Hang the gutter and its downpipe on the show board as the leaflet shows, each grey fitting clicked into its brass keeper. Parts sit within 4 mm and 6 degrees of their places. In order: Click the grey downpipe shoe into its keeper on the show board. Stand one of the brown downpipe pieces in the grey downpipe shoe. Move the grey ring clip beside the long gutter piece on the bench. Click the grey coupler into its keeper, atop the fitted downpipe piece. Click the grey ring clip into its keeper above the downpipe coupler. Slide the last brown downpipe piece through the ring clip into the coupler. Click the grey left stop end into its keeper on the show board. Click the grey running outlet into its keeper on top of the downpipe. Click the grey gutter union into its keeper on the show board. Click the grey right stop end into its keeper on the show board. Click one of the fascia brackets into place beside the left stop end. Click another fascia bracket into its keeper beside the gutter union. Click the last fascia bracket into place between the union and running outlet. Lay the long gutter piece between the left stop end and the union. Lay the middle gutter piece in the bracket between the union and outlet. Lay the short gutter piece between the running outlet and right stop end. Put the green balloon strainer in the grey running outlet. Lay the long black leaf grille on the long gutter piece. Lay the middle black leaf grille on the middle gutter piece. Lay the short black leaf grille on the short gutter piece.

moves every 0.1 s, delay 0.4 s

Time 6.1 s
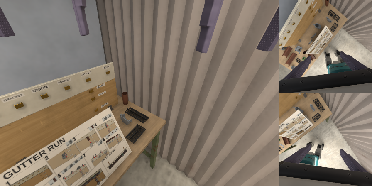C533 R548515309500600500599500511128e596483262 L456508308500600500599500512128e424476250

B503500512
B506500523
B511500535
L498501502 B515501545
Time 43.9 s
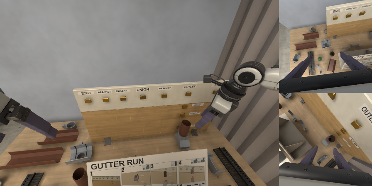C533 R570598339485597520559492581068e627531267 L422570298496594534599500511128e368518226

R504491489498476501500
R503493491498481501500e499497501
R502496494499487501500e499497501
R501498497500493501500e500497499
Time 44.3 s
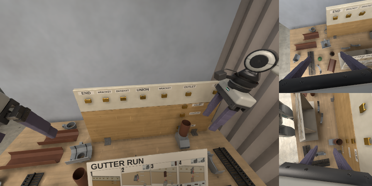C533 R572591331480598504510498600068e627531266 L422570298496594534599500511128e368518226

R501499499
R500499500500499500500
hold
hold
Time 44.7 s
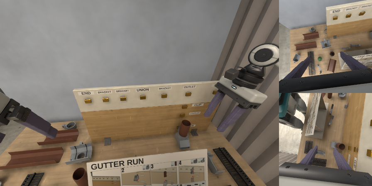C533 R573588327478598497484500599068e627530266 L422570298496594534599500511128e368518226

hold
B499500503
B497500509
B495500516
B493500522
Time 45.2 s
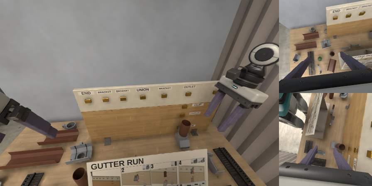C533 R573588327478598496482500598068e627530266 L422570298496594534599500511128e368518226

R499500500 L499500499 B492500528
B490500534
B488499540
B486499546
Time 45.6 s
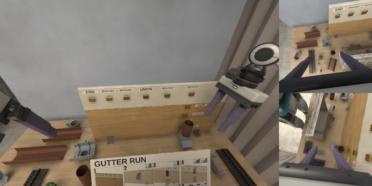C533 R573588327478598496482500598068e628530265 L422570298496594534599500511128e368518227

R500500500 B484499551
B483499556
B482499560
B480499564
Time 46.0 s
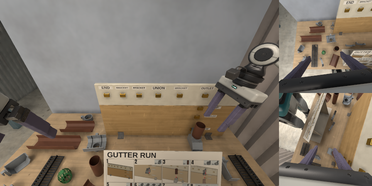C533 R573588327478598496482500598068e628529265 L422570298496594534599500511128e368518229

B479499568
L499500499 B478499572
R499500500 B477498576
B476498578
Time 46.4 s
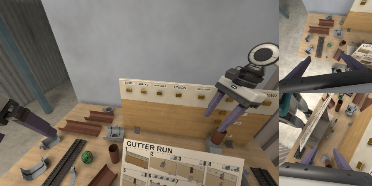C533 R573588328478598496482500598068e628529264 L422570298496594534599500511128e369518230

B476498580
B476498581
B475498582
B474498583
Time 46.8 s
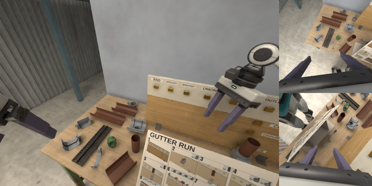C533 R573588328478598496482500598068e629529264 L421570298497594534599499511128e369519231

B474498584
B475498583
B476498582
B476498580
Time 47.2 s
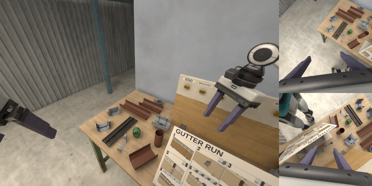C533 R573588328478598496482500598068e627529266 L421570298497594534599499511128e368519225

B476499579
B477499577
B477499574
B478498570
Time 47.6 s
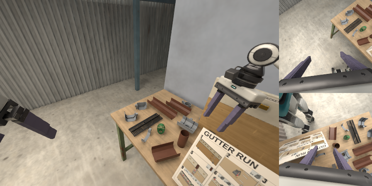C533 R573588328478598496482500598068e629529264 L421570298497594534599499511128e369519231

B480498566
B481499563
B482499559
R500499500 L500500500 B484499554
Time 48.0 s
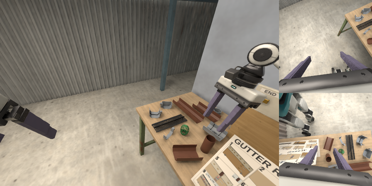C533 R573588328478598496482500598068e627529267 L421570298497594534599499511128e368519225

B486499548
B487500542
R501501500 B488500537
L500500500 B490500532
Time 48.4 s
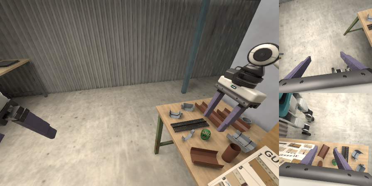C533 R573588328478598496482500598068e628529265 L421570298497594534599499511128e369519229

B493500526
L501500501 B495500519
B496500512
R501500500 L501500501 B498500506
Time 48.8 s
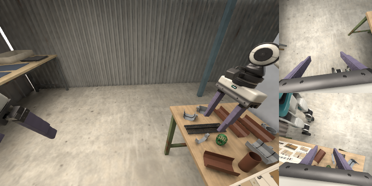C533 R573588328478598496482500598068e628529266 L421570298497594534599499511128e368519228

B501500502
B505500500
B509500499
B514500499
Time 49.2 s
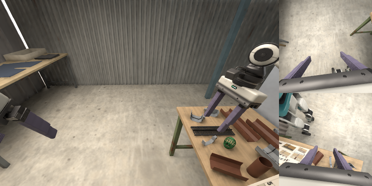C533 R573588327478598496482500598068e627530266 L422570298496594534599500511128e368518226

R500500500 B519500499
B524500499
B528500499
B532500499
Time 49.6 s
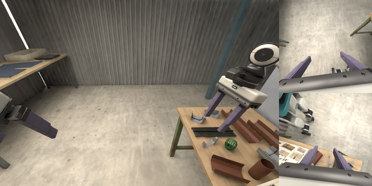C533 R573588328478598497482500598068e627530266 L422570298496594534599500511128e368518225

B536500499
B540500498
B544500498
B548500498
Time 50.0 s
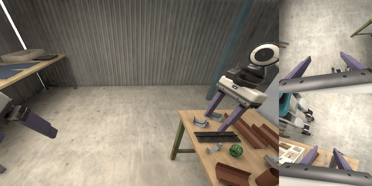C533 R573588327478598497482500598068e628530264 L422570298496594534599500511128e369518224

B552500498
B555500498
B558500498
B561499497
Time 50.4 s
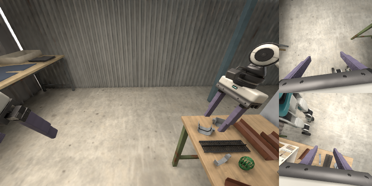C533 R573588327478598497482500598068e628530264 L422570298496594534599500511128e369518223

B563499497
B565500497
B567500498
B569500498
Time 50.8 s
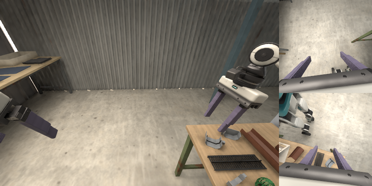C533 R573588327478598497482500598068e628530263 L422570298496594534599500511128e369518222

B571500497
B572500497
B573500497
B573500497
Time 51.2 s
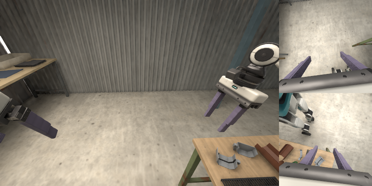C533 R573588327478598497482500598068e628530262 L422570298496594534599500511128e369518222

B574500497
B574499497
B573499497
B572500497
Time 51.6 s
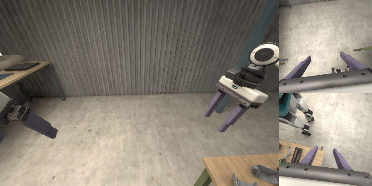C533 R573588327478598496482500598068e627530266 L422570298496594534599500511128e368518226

B572500497
B571500497
B569500497
B567500497
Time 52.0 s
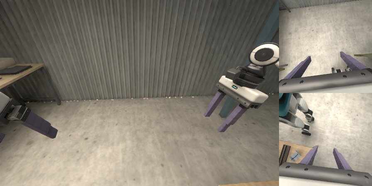C533 R573588327478598496482500598068e628530262 L422570298496594534599500511128e369518221

B565500497
B563500497
B560500498
B557500498
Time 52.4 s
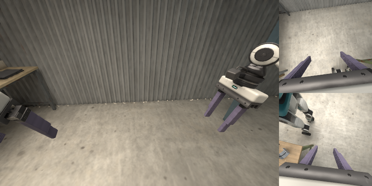C533 R573588327478598496482500598068e628530262 L422570298496594534599500511128e369518222

B554500498
B551499498
B547499498
B544500498
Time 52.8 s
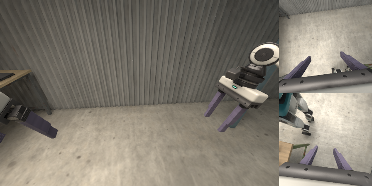C533 R573588327478598496482500598068e628530263 L422570298496594534599500511128e369518222

B540500498
B536500499
B531500499
B527500499
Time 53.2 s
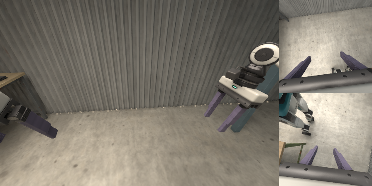C533 R573588327478598496482500598068e627530264 L422570298496594534599500511128e369518223

B523500499
B518500499
B513500499
B509500500
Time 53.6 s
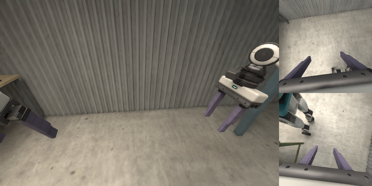C533 R573588327478598496482500598068e627530266 L422570298496594534599500511128e368518226

hold
B503500497
B506500492
B512500485
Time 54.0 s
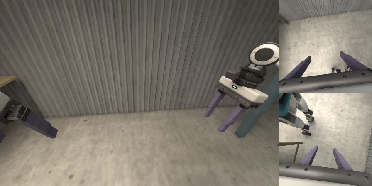C533 R573588327478598496482500598068e627530265 L422570298496594534599500511128e368518225

B518500478
B524499470
R501500500 B529499463
L501500501 B534499457
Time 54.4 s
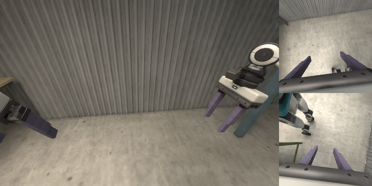C533 R573588327478598497482499598068e627530267 L422570298496594534599500511128e368518225

B539499452
B543498446
B547497441
R501501500499501500500 L501500501 B551497436
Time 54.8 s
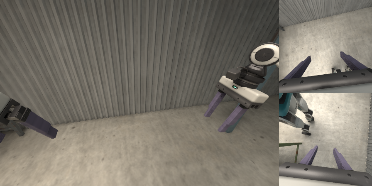C533 R573588327478598497482499598068e627530266 L422570298496594534599500511128e368518222

B555497431
B557496427
B560495425
B562495422
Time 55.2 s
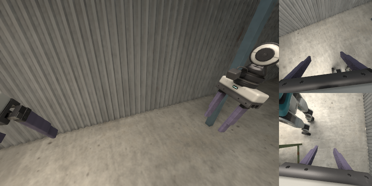C533 R574588327478598497482499598068e628530266 L422570298496594534599500511128e369518226

R501500500 B563495420
B564495419
B565495418
B565495417
